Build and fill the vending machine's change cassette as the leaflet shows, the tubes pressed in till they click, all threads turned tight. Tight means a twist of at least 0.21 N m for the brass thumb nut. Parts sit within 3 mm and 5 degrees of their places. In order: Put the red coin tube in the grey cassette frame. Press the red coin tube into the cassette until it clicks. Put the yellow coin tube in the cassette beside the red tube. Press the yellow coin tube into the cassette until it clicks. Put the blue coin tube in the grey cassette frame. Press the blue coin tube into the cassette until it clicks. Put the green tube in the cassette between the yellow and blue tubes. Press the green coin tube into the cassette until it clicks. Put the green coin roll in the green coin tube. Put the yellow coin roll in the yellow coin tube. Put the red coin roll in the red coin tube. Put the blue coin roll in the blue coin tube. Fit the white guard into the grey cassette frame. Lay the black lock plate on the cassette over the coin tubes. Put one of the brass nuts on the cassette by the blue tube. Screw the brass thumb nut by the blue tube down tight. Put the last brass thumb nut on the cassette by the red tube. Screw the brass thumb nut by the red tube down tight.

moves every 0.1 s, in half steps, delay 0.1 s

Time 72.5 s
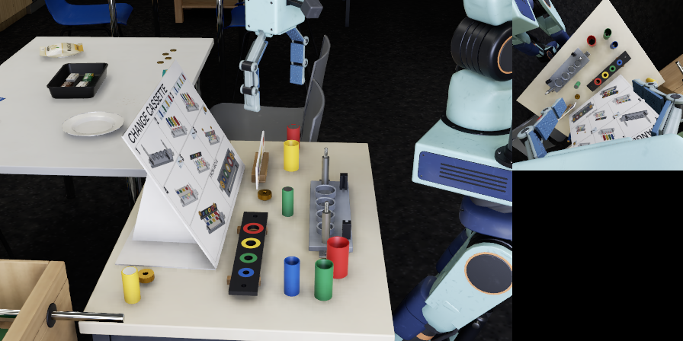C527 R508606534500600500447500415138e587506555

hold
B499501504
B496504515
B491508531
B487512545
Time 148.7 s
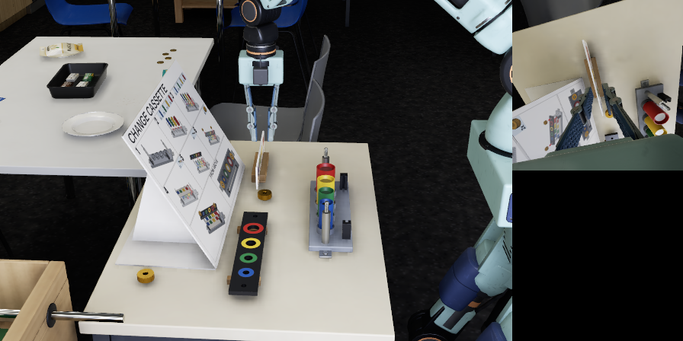C527 R501660616501600499600499496024e553539568

hold
R501500498502500501500
hold
hold
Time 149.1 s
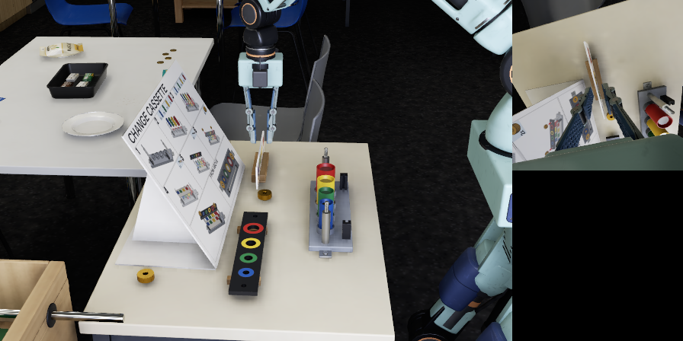C527 R501660616500600500600500496024e553539568

hold
R496518505500504500500e489514500
R495534506500506500491e480526504
R496542505
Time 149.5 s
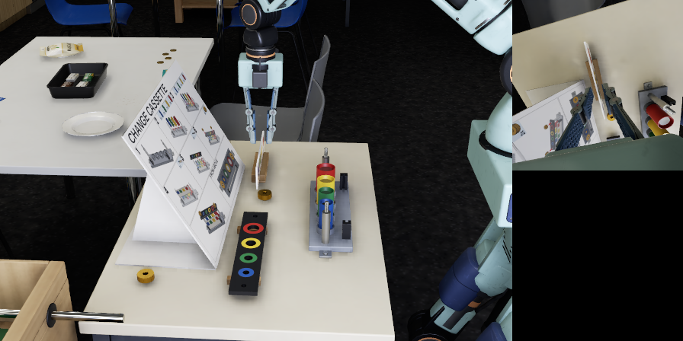C527 R501662617500600500600500494024e552540568

R497536501500502500500
R500524500
hold
hold
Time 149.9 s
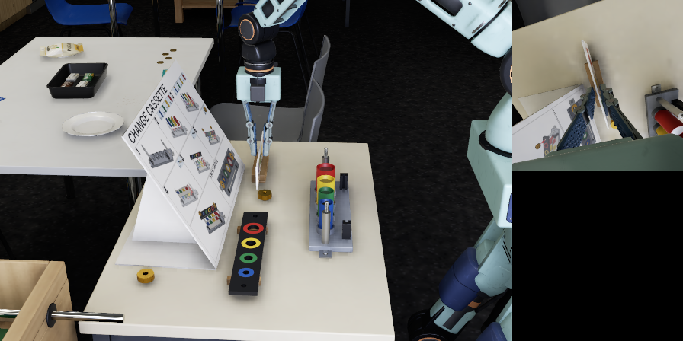C527 R500669617500600500600500492015e549545569

R500498500500500500485
hold
hold
hold
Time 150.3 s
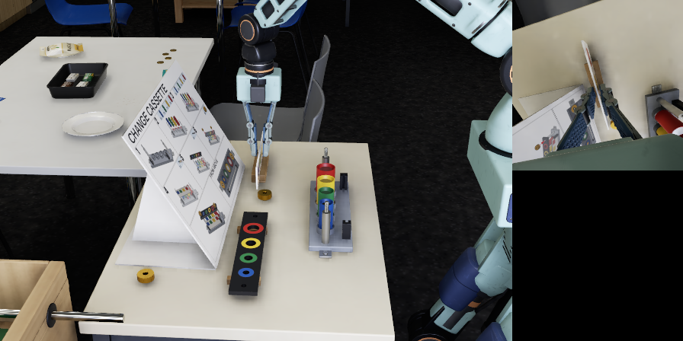C527 R500669617500600500600500492009e549545569

hold
hold
hold
hold
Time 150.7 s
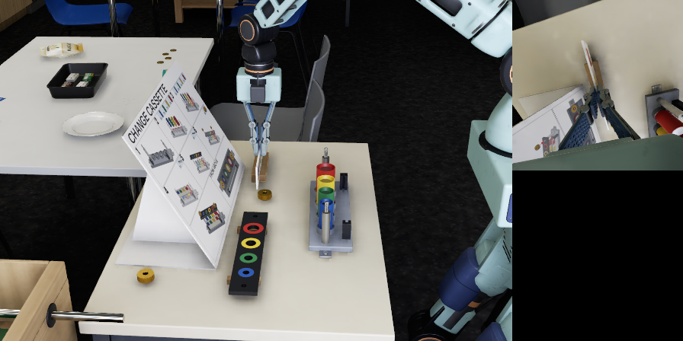C527 R500669617500600500600500492003e549545569

R500478500
R500452500
R501424498
R505410494
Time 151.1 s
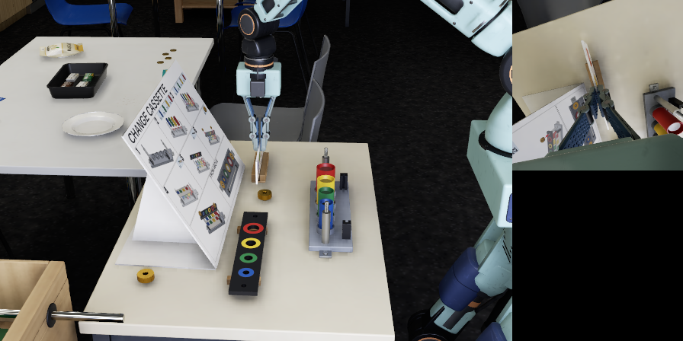C527 R500664617500600500600500492002e551542569

R516406479
R530416463
R545440444
R556466429e550442448
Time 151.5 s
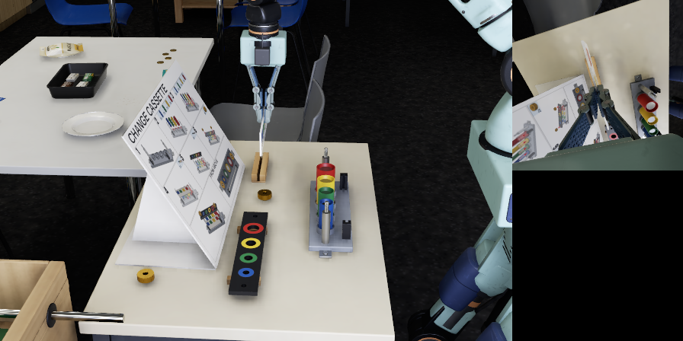C527 R503645613500600500600500492002e560530562

R562486421e548448447
R563496419
R562500421
R563502419
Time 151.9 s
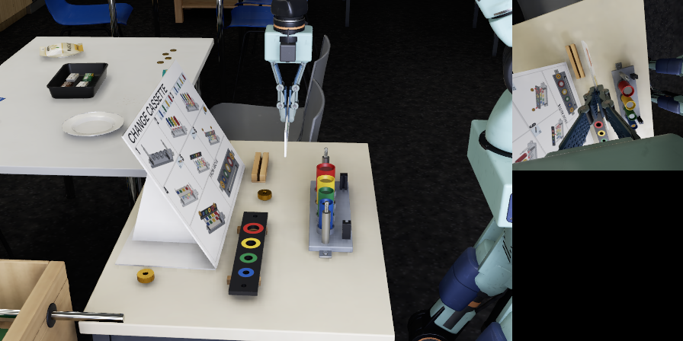C527 R517641597499600501600501492002e571518552

R564500417
R563500419
R562506421
R559518423
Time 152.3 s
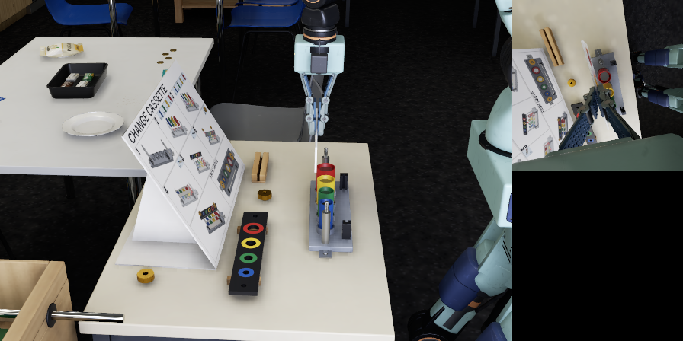C527 R531641579500600501600500492002e585510544

R550542433
R539560447
R521560472
R509548489
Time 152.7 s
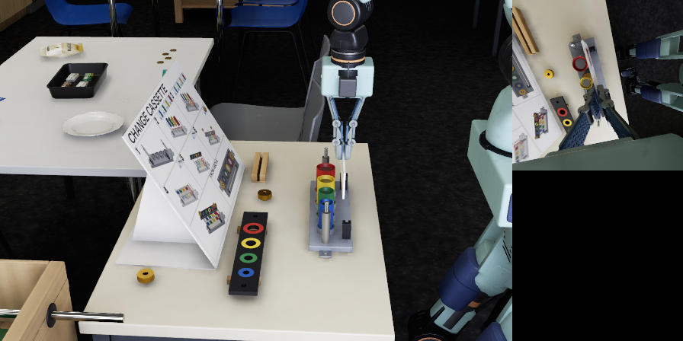C527 R542649565500600501600500493002e589508541

R503528497
hold
hold
hold
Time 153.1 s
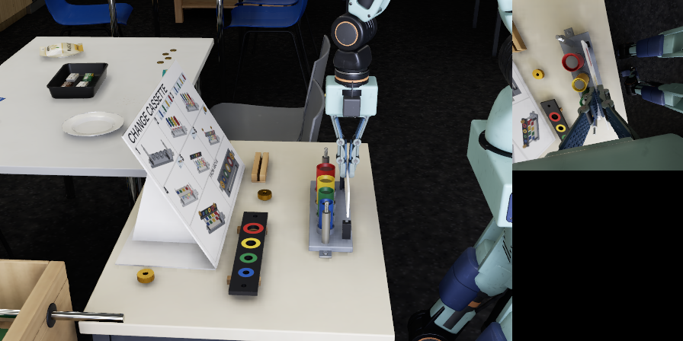C527 R544656564500600500600500492002e583510542

hold
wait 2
R497506501
R497510501502500501500
R498508499
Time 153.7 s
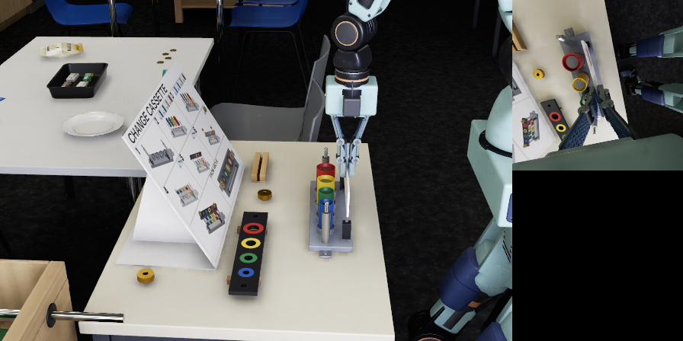C527 R544656564500600500600500492002e583511542

hold
hold
hold
R500502500
R500506500499502502500
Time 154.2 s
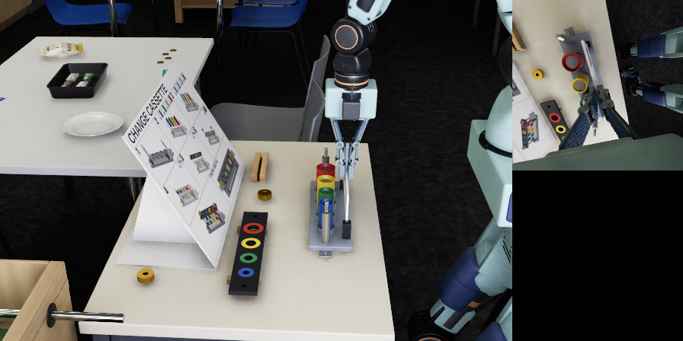C527 R543657564500600501600500492002e582511542

R500508500
R500506500500500500500
R502504501
R504504502
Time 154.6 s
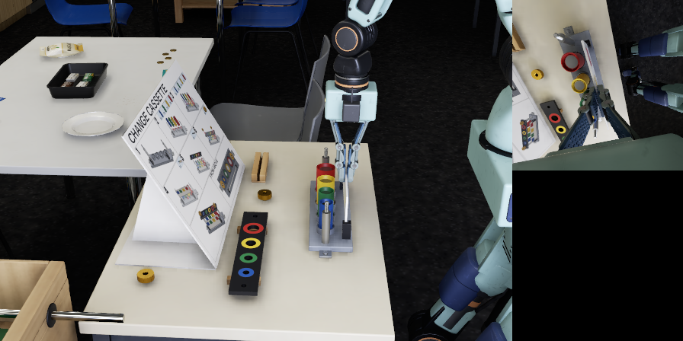C527 R543658564499600500600501492002e581512543

R503506499
hold
R501510498
R500512500
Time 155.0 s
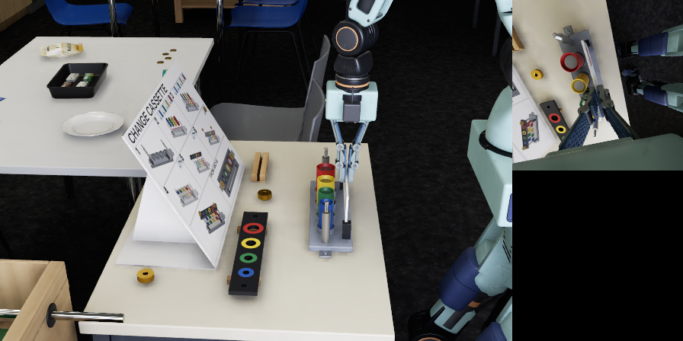C527 R543659564499600499600501492002e581512543

R500512500
hold
hold
hold
R500488500
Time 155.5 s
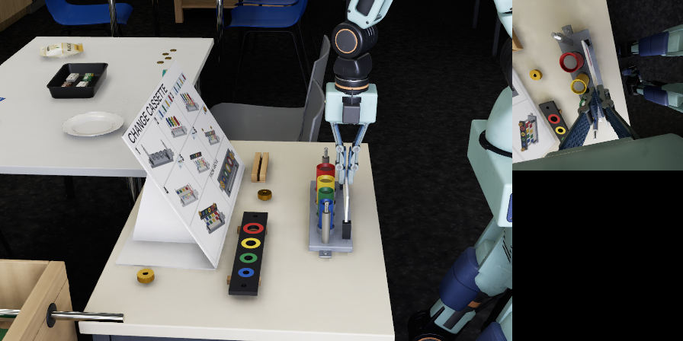C527 R543660564499600499600501492002e580512544

R500472500
R501462498505500498500
R502466501507500499500
R500492500
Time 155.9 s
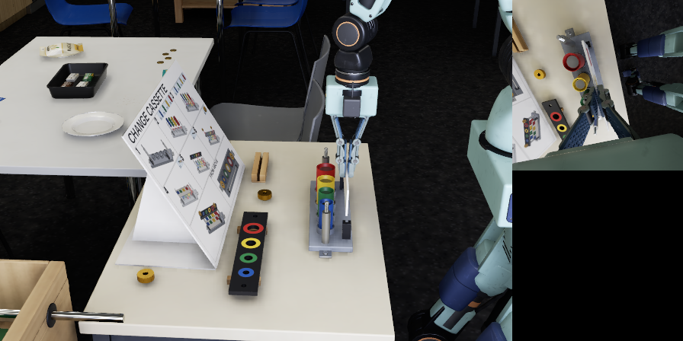C527 R543655564500600502600501492002e584510541

R501518498
R500520500
hold
hold
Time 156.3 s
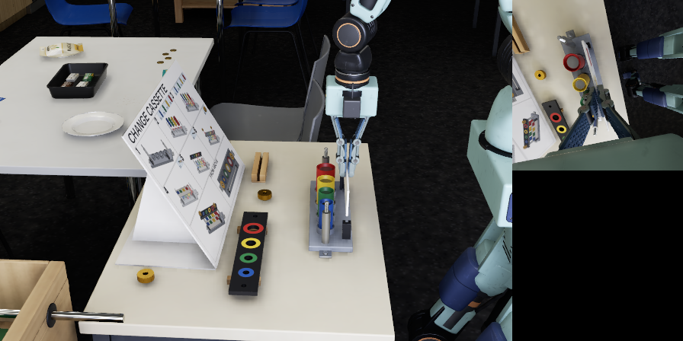C527 R543656564500600504600500492002e584510540

R500500500
hold
hold
hold
R500506500501498498500
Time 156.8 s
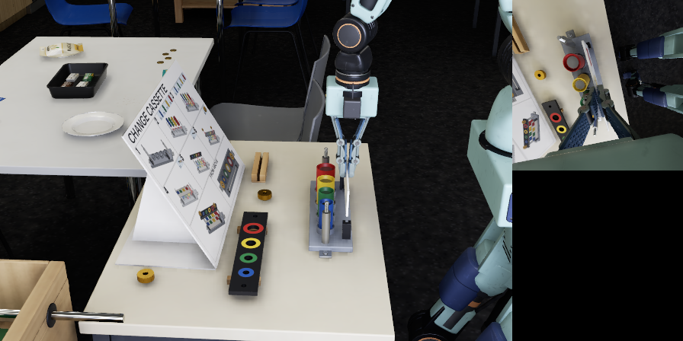C527 R544656564500600504600500492002e584510540

R500512500
R500510500
hold
R500500500
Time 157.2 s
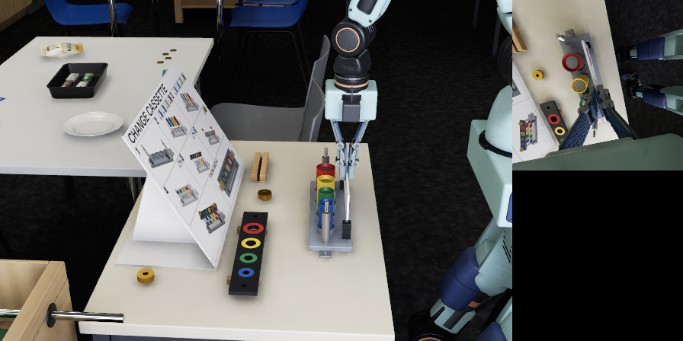C527 R543657564501600504600500493002e581511540

hold
hold
R500502500
R500506500
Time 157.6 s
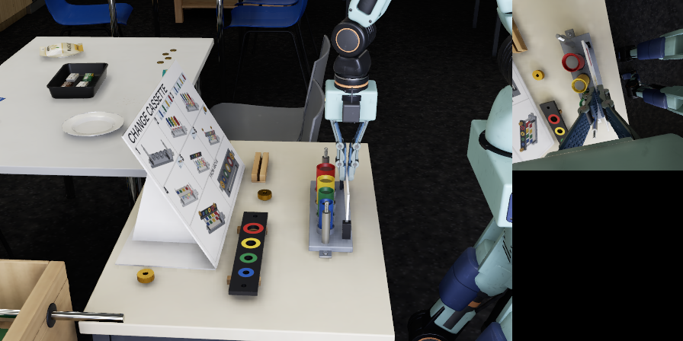C527 R543658564501600504600500493002e581511540

R497506501
R497504501
R499504502
R504504502
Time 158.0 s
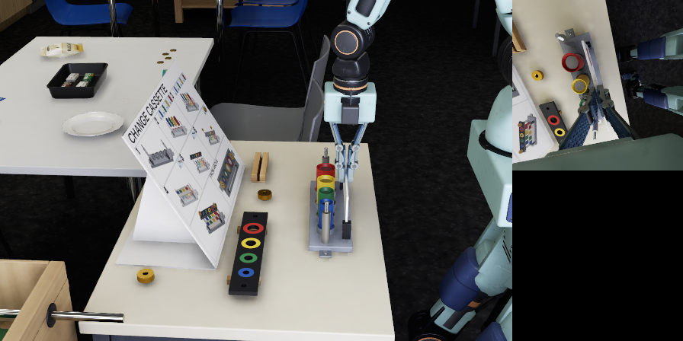C527 R543659564501600504600499492002e580512541

R503504499
R502504496
R499506497
R497506501
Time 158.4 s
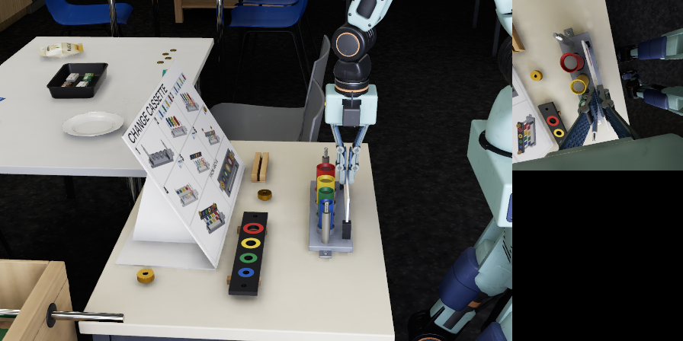C527 R544660564500600504600500492002e579512541

R499504502
hold
hold
hold
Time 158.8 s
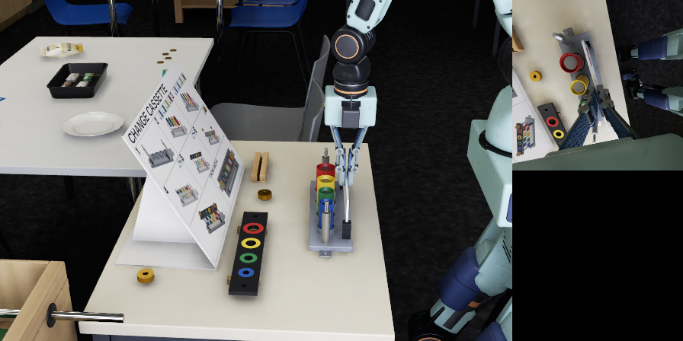C527 R543661564501600504600500493002e578513541

R500514500e485508495
R500528500
R500532500
R500528500
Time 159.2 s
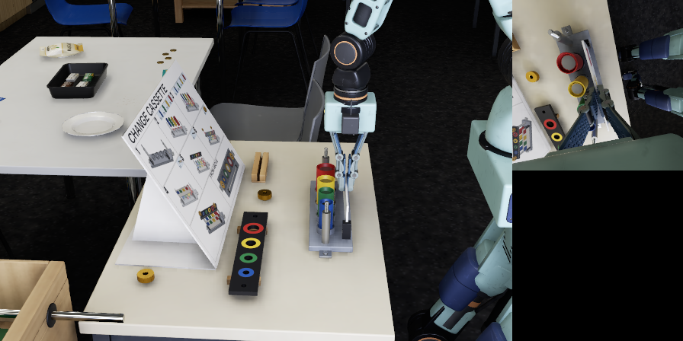C527 R543664564501600504600499493002e575514541

R500516500
hold
hold
R500502500500500500510
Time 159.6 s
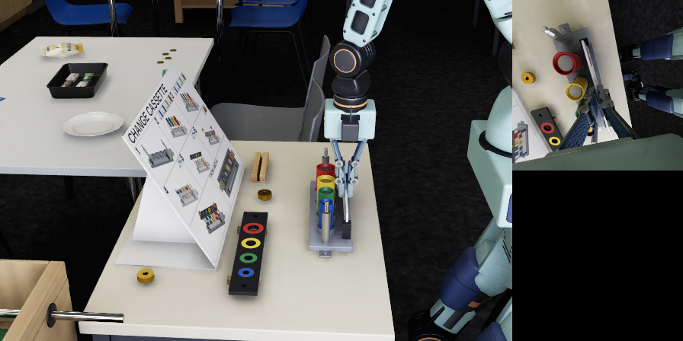C527 R543667564501600504600500493002e572516542

R500500500500500500506
hold
R500500500
hold
hold
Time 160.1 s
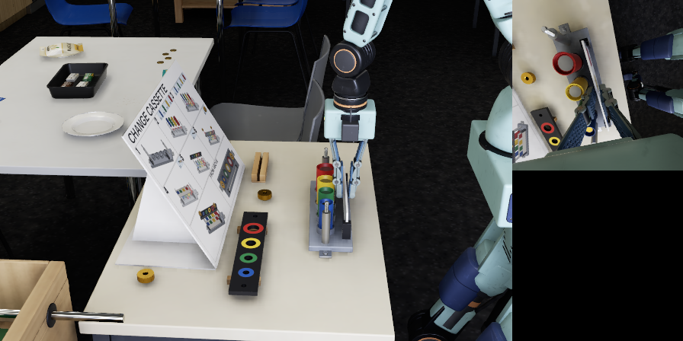C527 R543667564501600504600500493012e572516543

hold
R500478500
R497456497
R477450483
R454460466500500500540
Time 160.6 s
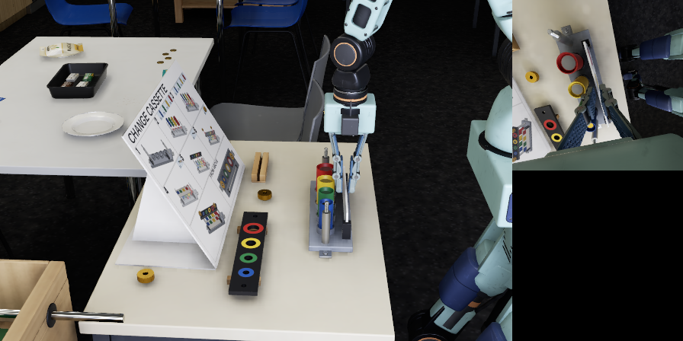C527 R543663564500600504600500493012e576514541

R432478452498500499540
R422492445497500501540
R417500440497500501540
R416500438497500501540
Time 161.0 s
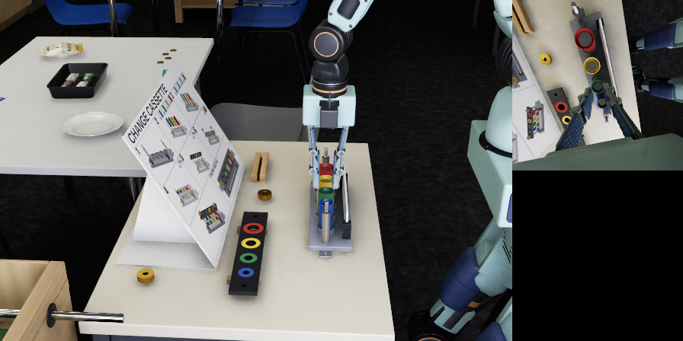C527 R530657554500600503600500492031e576514535

R417500440497500501532
R417500440497500501500
R417504440497500501500e458530468
R419512441497500501500
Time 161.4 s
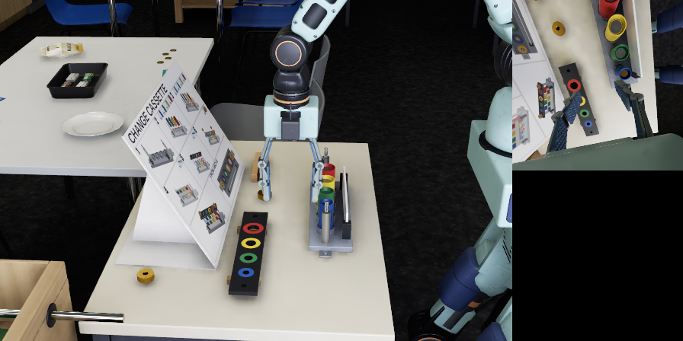C527 R512657541501600502600499492076e567519529

R429530448497500503500
R440548458
R465552475
R485548489
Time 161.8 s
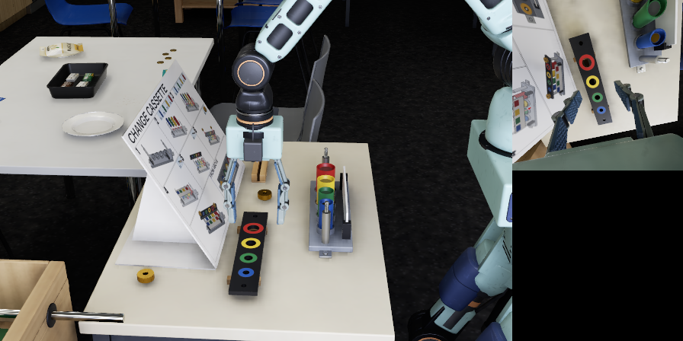C527 R497663529500600500600500492076e556529523

R496528498
hold
hold
hold
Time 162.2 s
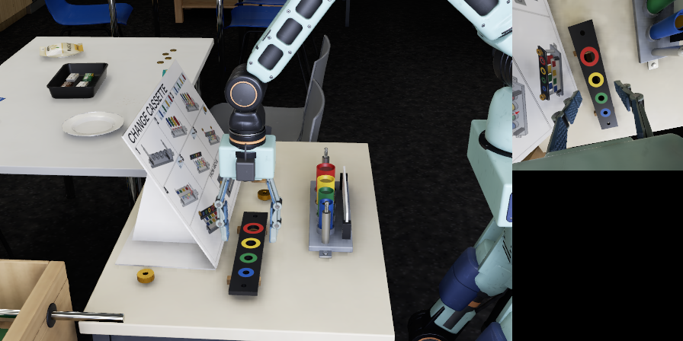C527 R495670527500600500600500492076e552533522

hold
hold
hold
R501516503
R501530503500500500485
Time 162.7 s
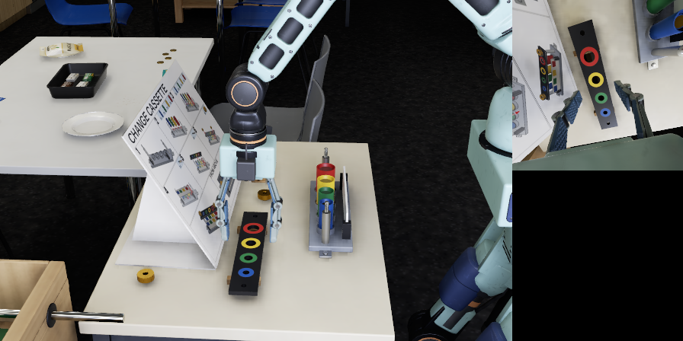C527 R495670527499600500600501492076e552533522

R502536501
R500532500
R500520500
hold
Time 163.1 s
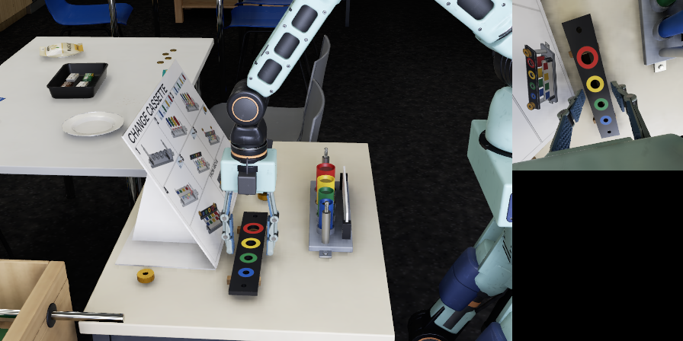C527 R495677528500600500600500492061e549537523

hold
R500500500500500500478
hold
hold
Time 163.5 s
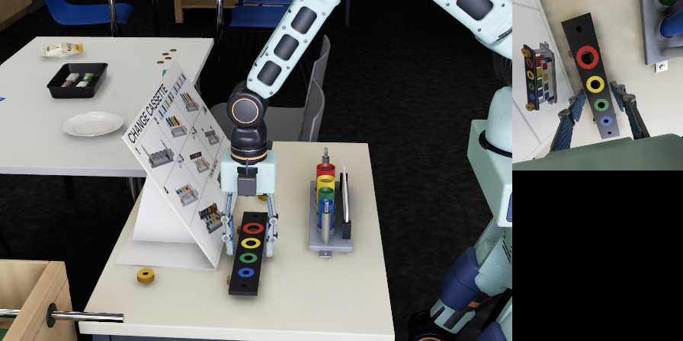C527 R495677528500600500600500492055e548537523

hold
hold
hold
hold
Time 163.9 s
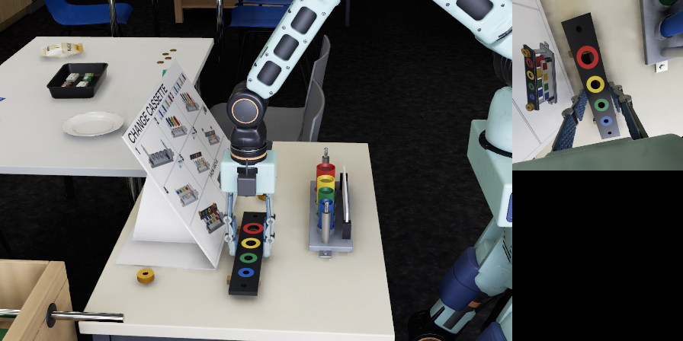C527 R495677528500600500600500492049e548537523

hold
R500476500
R501452503
R506426507e540458498
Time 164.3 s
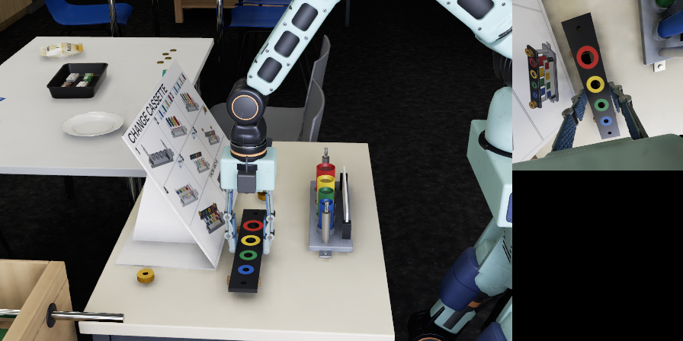C527 R495674528499600500600501492049e549536523

R511414514e550452501
R526416529
R540430551
R553458568
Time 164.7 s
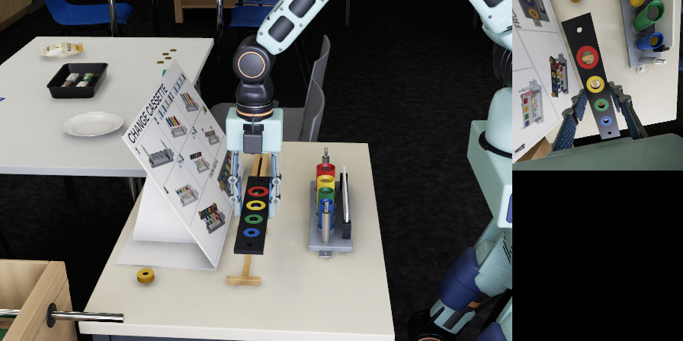C527 R499657533499600500600501492049e559526524

R559482577
R560494580
R562498581
R562500576
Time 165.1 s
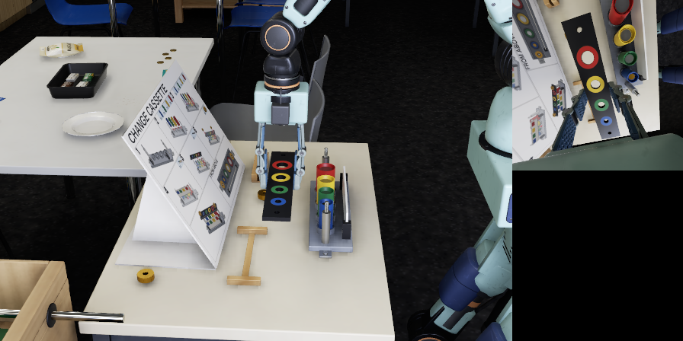C527 R512653550499600500600501492049e569518533

R557500572
R546500558
R531500538
R516500518
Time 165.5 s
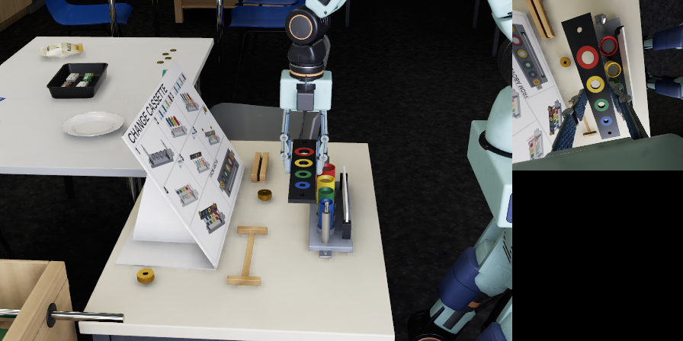C527 R523653564499600499600501492049e574515540

hold
R498500499501500498500
R498500499
hold
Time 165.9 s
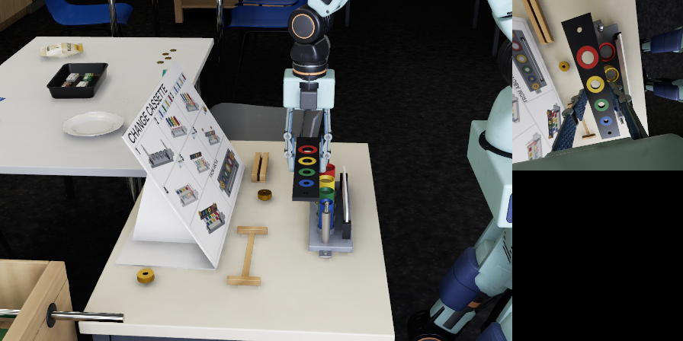C527 R524653565500600500600500492049e574515541

hold
hold
R514500498
R529500498e514490493
R538498498
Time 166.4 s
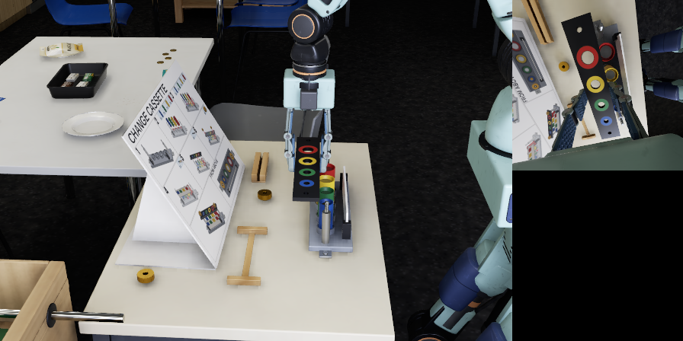C527 R525653565500600500600500492049e575515541

R538500498
R529506498
R519510498
R510508498
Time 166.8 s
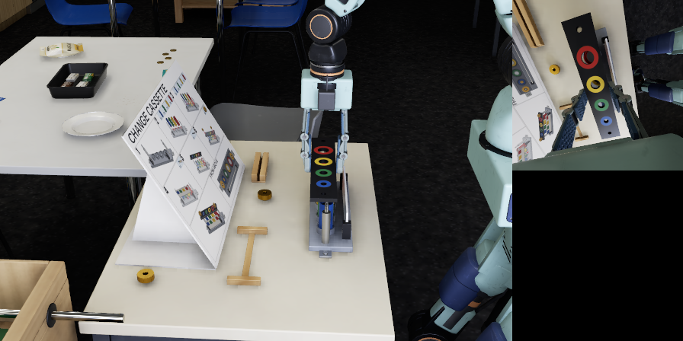C527 R532653565500600500600500492049e579512541

hold
hold
hold
R500504500
R500510500
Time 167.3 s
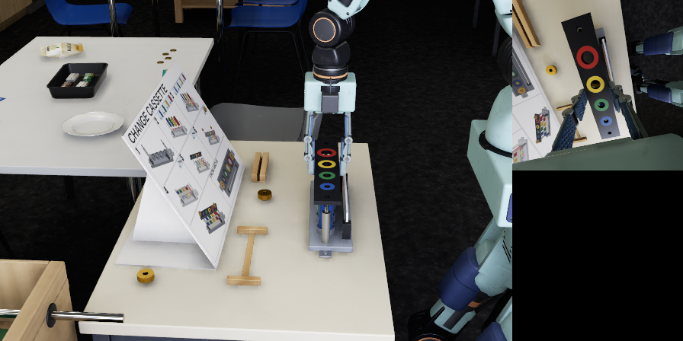C527 R534654565500600500600500492049e578513541

R500514500
R500514500
R500508500
hold
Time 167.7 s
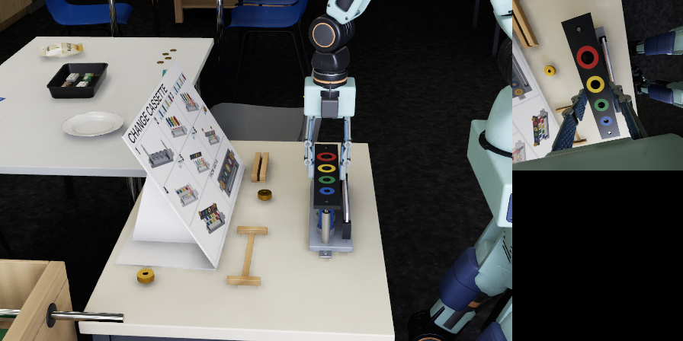C527 R534657565500600500600500492049e576514541

hold
R500512500
R500524500
R500518500
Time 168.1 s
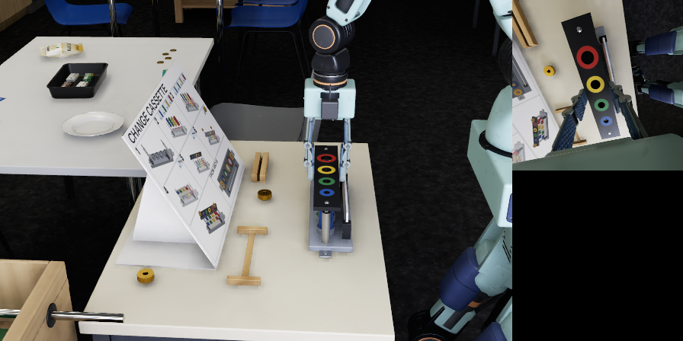C527 R534658565500600500600500492049e575514542

R500504500
hold
hold
R500502500500500500512
